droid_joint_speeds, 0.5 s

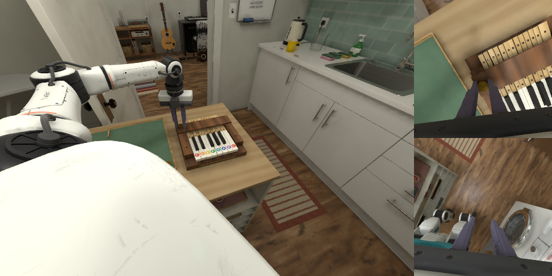R joints 88 70 -58 130 -70 113 -116, 310 -290 1075, 0 0 -100, -1 -100 0, 40. L joints 56 84 -60 88 -93 86 52, 397 550 901, 0 0 -100, 75 -66 0, 24. Torso joints 379. Base. Head 48 44. Camera 125 61 1351, 48 53 -70, 75 -67 0

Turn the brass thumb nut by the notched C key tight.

[0.00, 0.00, 0.00, 0.00, 0.00, 0.00, 0.00, 0.69, -0.04, 0.00, 0.05, 0.00, 0.00, 0.01, -2.06, 1.00, 0.000, 0.000, 0.000, 0.000, 0.00, 0.00]
